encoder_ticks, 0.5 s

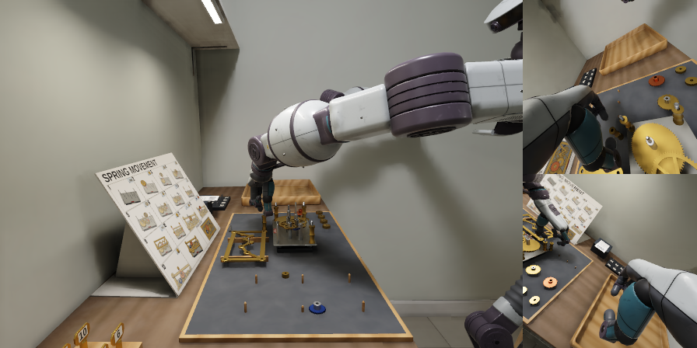R joints 83 88 -51 118 -106 62 -152, 640 -471 213, 0 0 -100, 100 9 0, 18, tips 24 31 133, 25 85 135, 9 54 92. L joints 116 17 -103 75 102 -41 -17, 822 -138 63, 0 0 -100, -35 94 0, 24, tips 24 -27 133, 25 -89 135, 9 -55 93. Torso joints 427. Base. Camera 794 851 357, 3 -99 -16, -100 -2 -3
2995,3044,1472,3387,845,2748,317,18,24,31,133,25,85,135,9,54,92,3372,2246,878,2903,3213,1582,1851,24,24,-27,133,25,-89,135,9,-55,93,427,0,0,2048

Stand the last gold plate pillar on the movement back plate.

2995,3043,1472,3387,844,2749,318,18,24,32,134,25,85,135,9,54,93,3367,2245,875,2905,3206,1588,1856,17,24,-32,133,25,-84,135,9,-54,92,427,0,0,2048
